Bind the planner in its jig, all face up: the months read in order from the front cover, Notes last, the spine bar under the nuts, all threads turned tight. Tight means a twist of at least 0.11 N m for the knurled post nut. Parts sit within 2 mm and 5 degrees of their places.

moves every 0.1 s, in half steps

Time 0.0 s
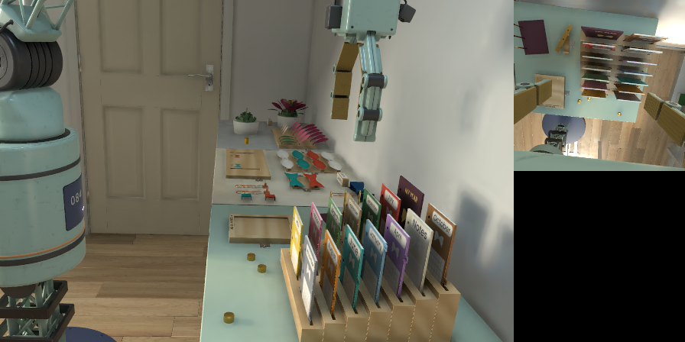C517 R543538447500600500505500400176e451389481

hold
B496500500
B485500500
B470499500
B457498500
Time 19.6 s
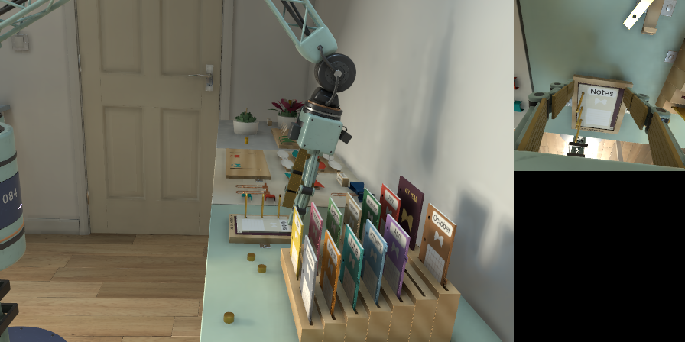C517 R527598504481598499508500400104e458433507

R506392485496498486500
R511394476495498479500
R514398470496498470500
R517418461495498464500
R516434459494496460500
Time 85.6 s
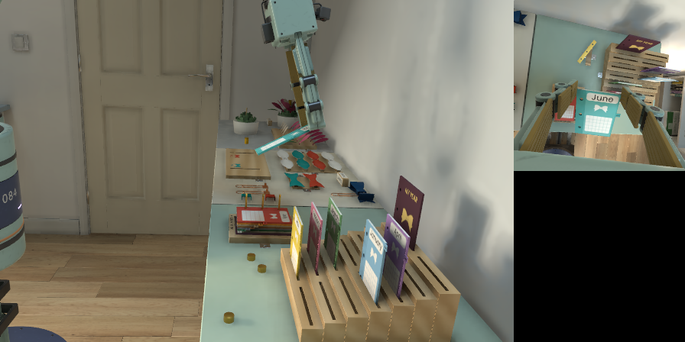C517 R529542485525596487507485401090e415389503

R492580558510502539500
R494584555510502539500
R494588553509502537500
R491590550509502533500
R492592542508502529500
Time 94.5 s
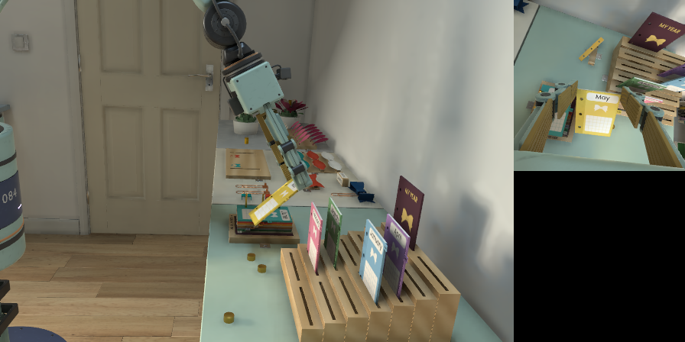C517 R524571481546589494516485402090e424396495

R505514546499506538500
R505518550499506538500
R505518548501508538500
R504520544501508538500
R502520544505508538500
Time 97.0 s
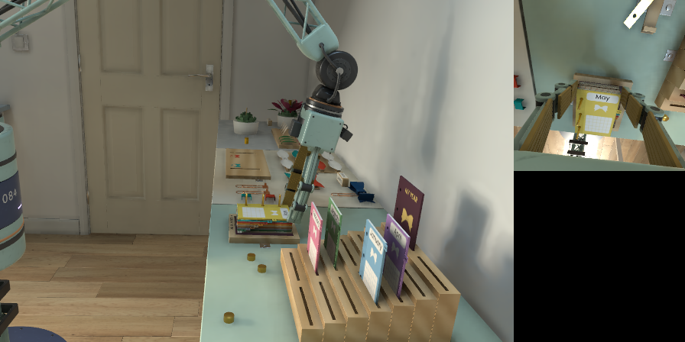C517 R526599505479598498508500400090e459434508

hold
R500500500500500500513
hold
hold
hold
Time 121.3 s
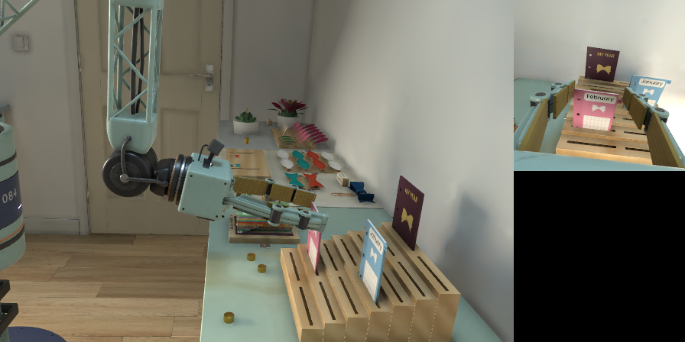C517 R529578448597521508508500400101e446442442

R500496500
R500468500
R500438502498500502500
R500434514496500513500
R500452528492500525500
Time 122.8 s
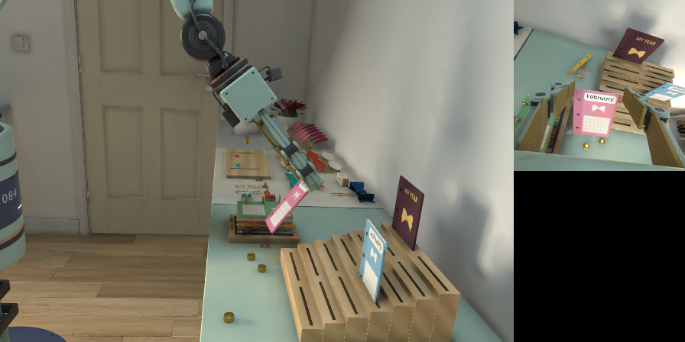C517 R528568473562578497513486402100e424397488

R496514545493504537500
R496514543497504535500
R496516543499504535500
R496518545499506536500
R497518547499506538500
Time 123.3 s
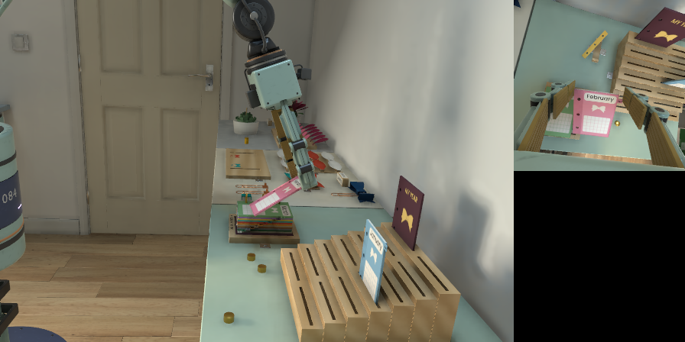C517 R527572485533594492513487402100e428399499

R496520545501506538500
R498520545503506538500
R498522545505506538500
R496522543505506538500
R496524543507506537500
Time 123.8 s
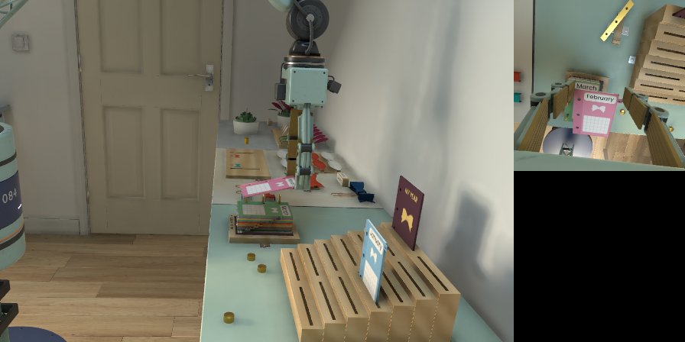C517 R527576497499600494511494401100e441412506

R497532537507506533500
R498548527506504525500
R498556514504502516500
R499550504503502506500
R500532498
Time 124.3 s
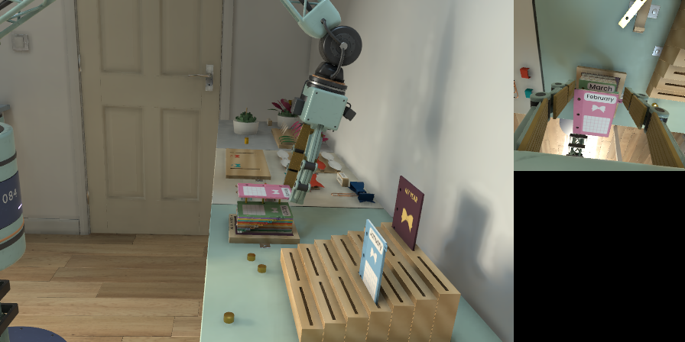C517 R526587504478598498508500400100e455428508

hold
hold
hold
hold
R500508500
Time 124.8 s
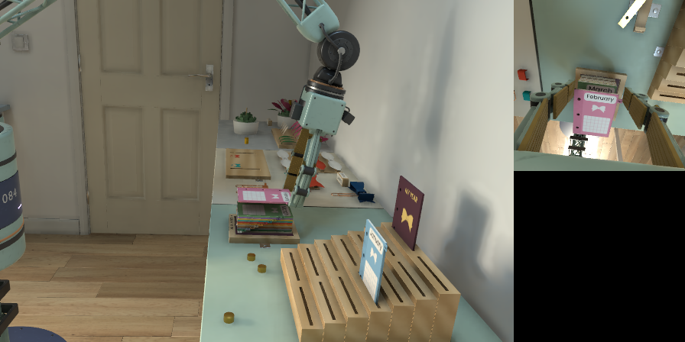C517 R526589503479598498508500400100e455428507

R500516500
R500524500
R500528500
R502528500
R500524500
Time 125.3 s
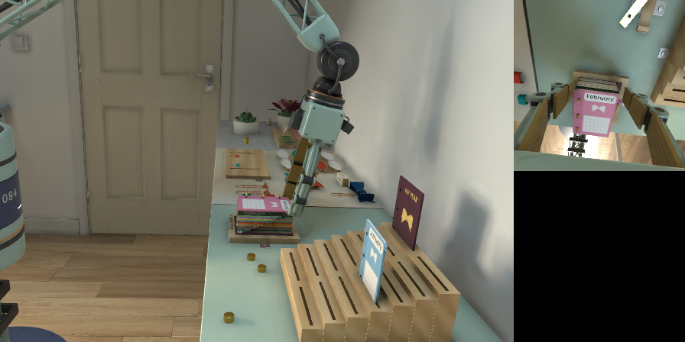C517 R526595503479598498508500400100e457432507

R500514500
hold
hold
hold
R500500500500500500513
hold
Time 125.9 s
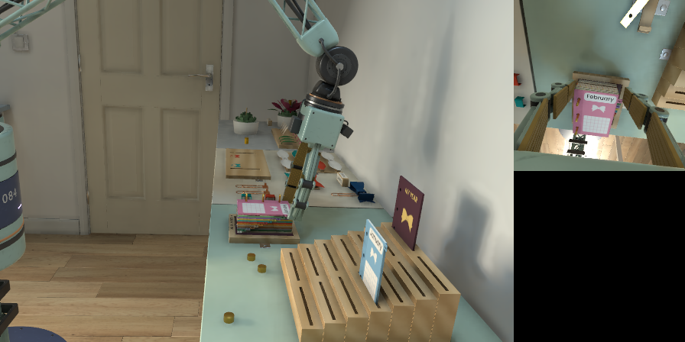C517 R526597503479598498508500400100e458433507

hold
hold
hold
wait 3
R500464498500500498503
R503428492499500494500
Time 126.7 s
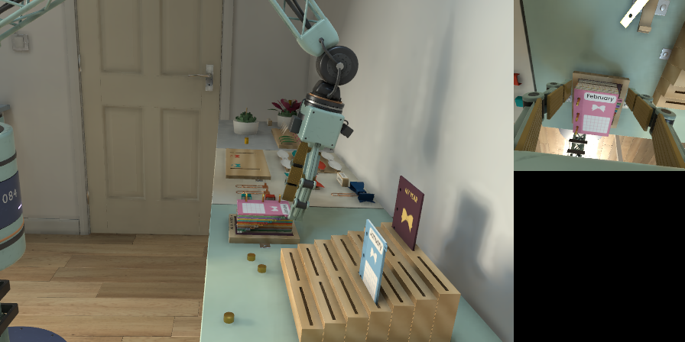C517 R526595503480598498508500400114e457431507

R505404475496498486500
R508414456493498477500
R510432444491496469500
R513446436491496465500
R514460431493496463500
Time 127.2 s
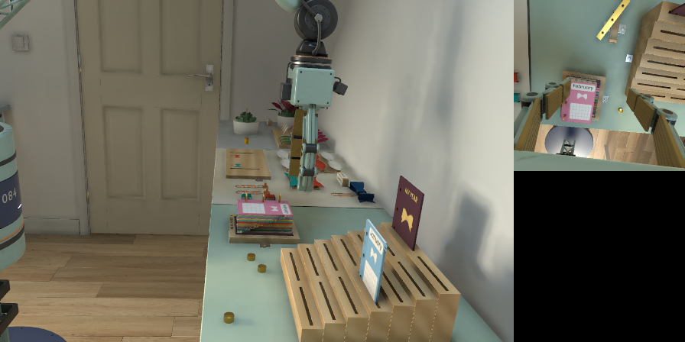C517 R529575492502600493509492401117e440410503

R514462429493496463500
R514462427492496461500
R516466429494496460500
R514470425496496460500
R514474425499496462500
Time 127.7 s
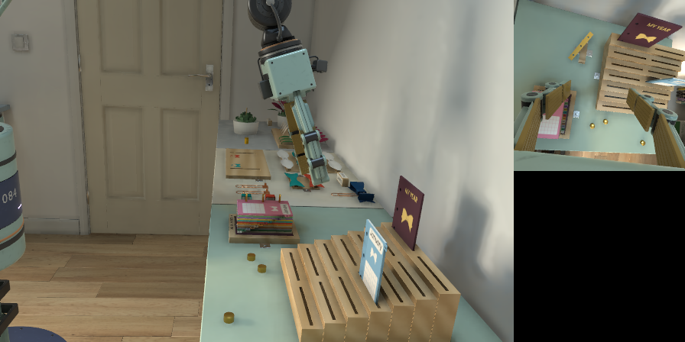C517 R532566473536593489509485402117e426398494

R513480437499498468500
R512486446500500474500
R510490454501498478500
R512488442503496475500
R514488429506496469500
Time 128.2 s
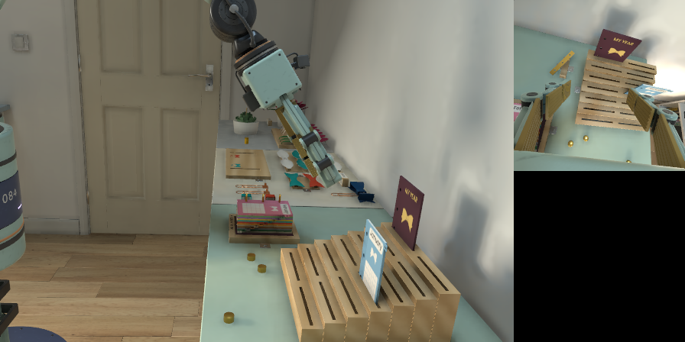C517 R535562458558581490507483402117e422396484

R515492423507498463500
R514496417506498461500
R515500419508496460500
R517506421510496460500
R515510421512496460500
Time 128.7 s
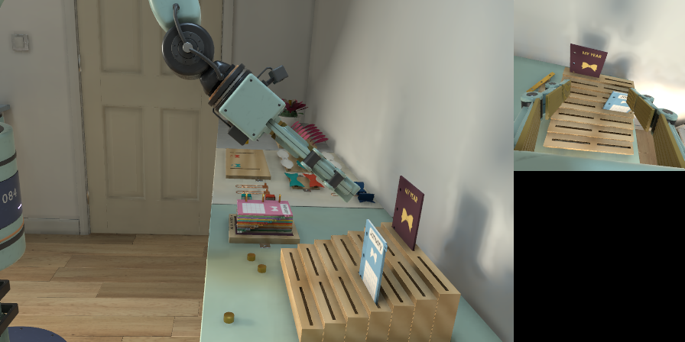C517 R539561438581558498505489401117e424405462

R514512425512496460500
R514516425513496462500
R514520427515496462500
R519528437513496464500
R528540454508496471500
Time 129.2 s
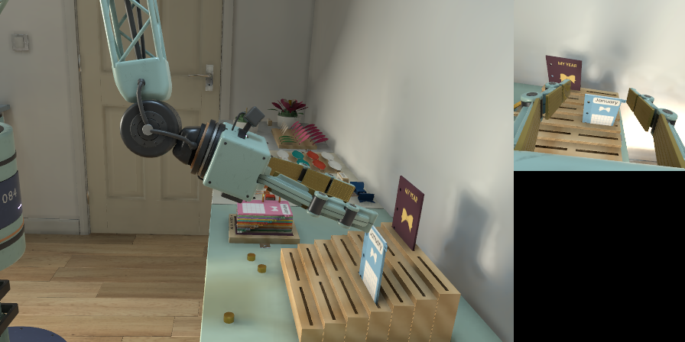C517 R543565420595530506507499400117e431427436

R534546473505498479500
R531540488
R522526497
R512512500
hold
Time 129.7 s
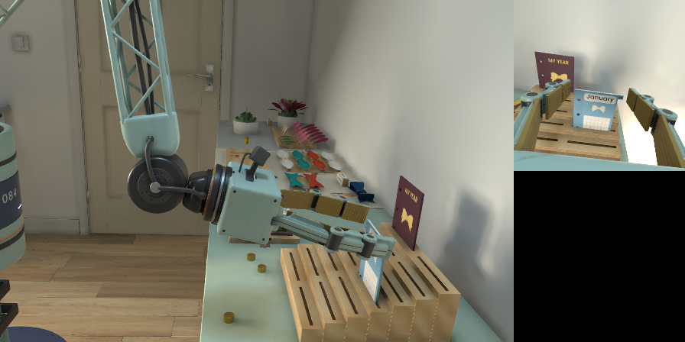C517 R549572416597521508509500400117e438442429

R500502500
hold
hold
R500500500500500500473
R500500500
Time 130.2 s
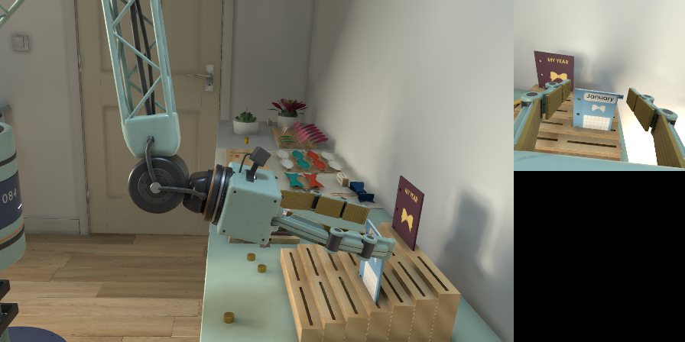C517 R549572417597521508508500400117e438442430

hold
hold
hold
hold
R500496500
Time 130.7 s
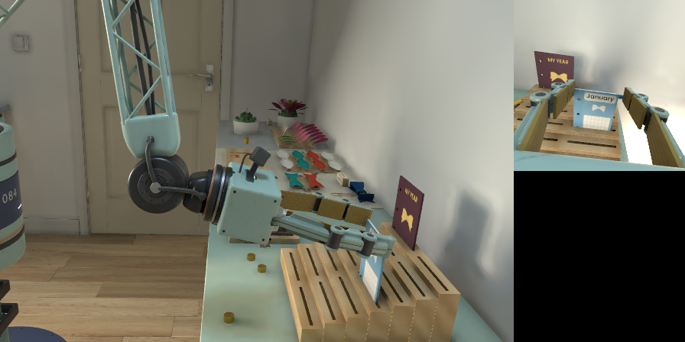C517 R549572416597521508508500400100e438442430

R500468500
R500438502
R495438521496502513500
R490462542492504525500
R486488559489506534500
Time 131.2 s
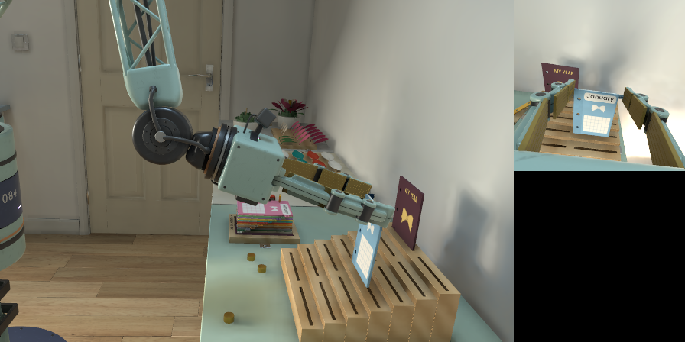C517 R548562422595531505507498400100e433427438

R483506565490508540500
R484516569490506542500
R482516569488506542500
R480518570488504542500
R478518574490504542500
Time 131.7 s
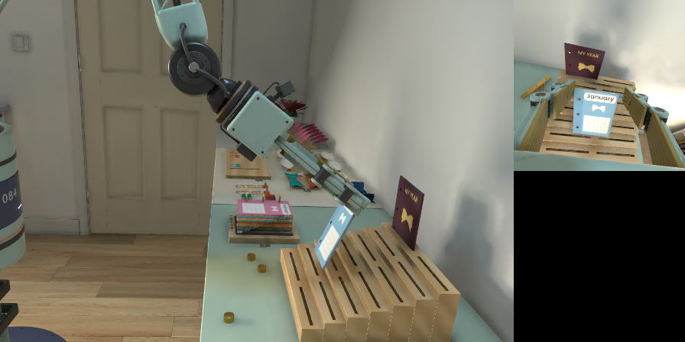C517 R543565440579561497504490401100e429409461

R481518576490504542500
R481518578490504542500
R479518580492504542500
R481516579494502539500
R481516578496502539500
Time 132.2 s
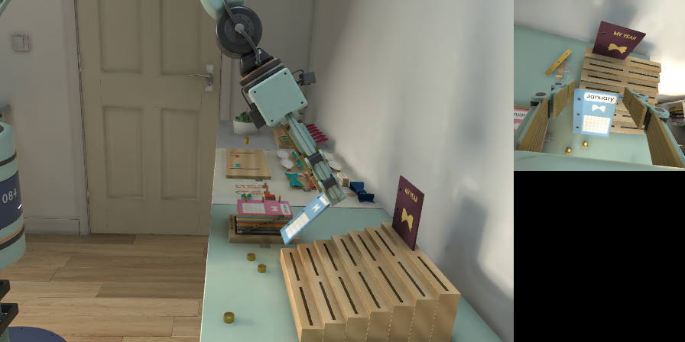C517 R538570460554584490506484401100e428402483

R481518576497504539500
R479522580500502540500
R479522582500502540500
R481520581502502540500
R483520577504504540500
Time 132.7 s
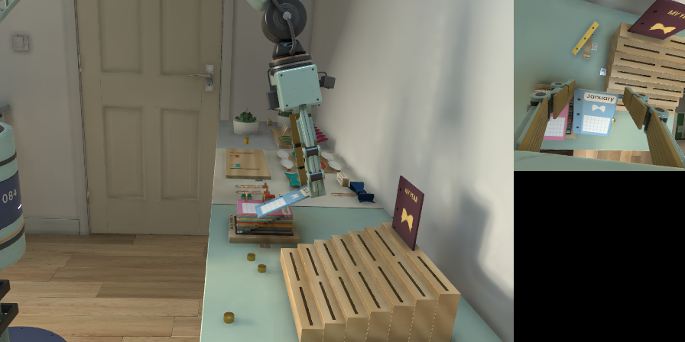C517 R532574480521597488508486401100e434405498

R482520573508502539500
R482520573509502537500
R482518573509502537500
R484520569511504537500
R486534557511502533500
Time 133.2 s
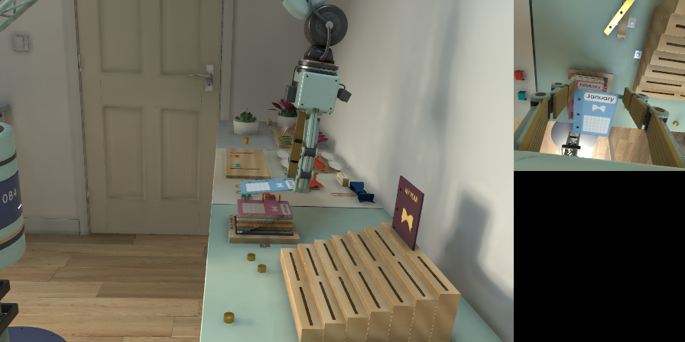C517 R527579500488599495508496400100e446417506

R492548540509502523500
R497552521506502513500
R499544506
R500526500
hold
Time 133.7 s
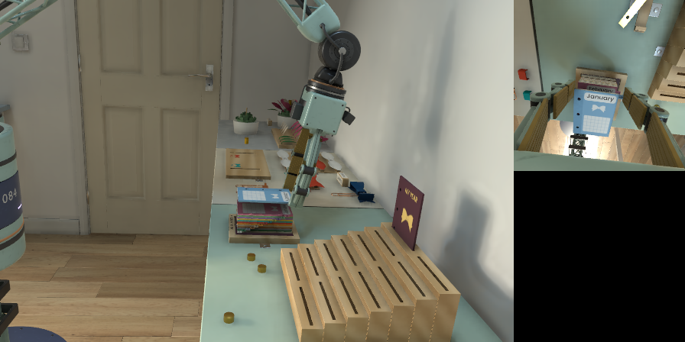C517 R526589504479598498508500400100e455429507

hold
hold
R502508498
R502516498
R500522500
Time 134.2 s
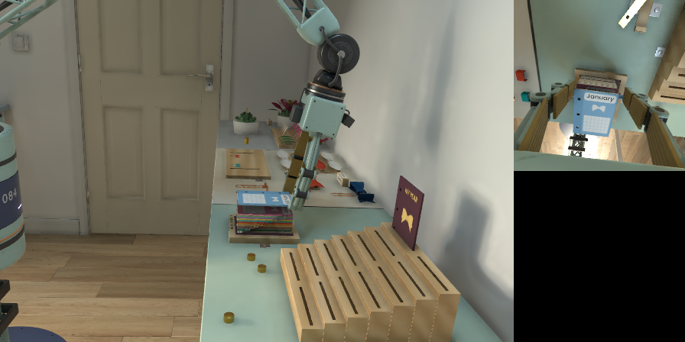C517 R526591503479598498508500400100e456429507

R500522500
R500522500
R500520500
hold
hold
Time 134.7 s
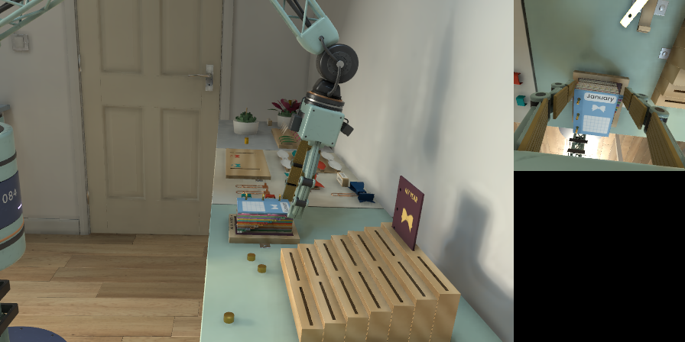C517 R526596503479598498508500400100e458432507

R500500500
hold
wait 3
R500500500500500500513
hold
hold
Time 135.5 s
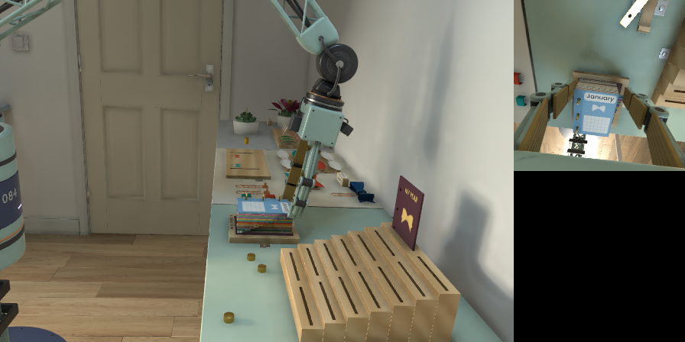C517 R526596503480598498508500400102e457432507

hold
hold
hold
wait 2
R505470493499500494507
R512442484498498486500
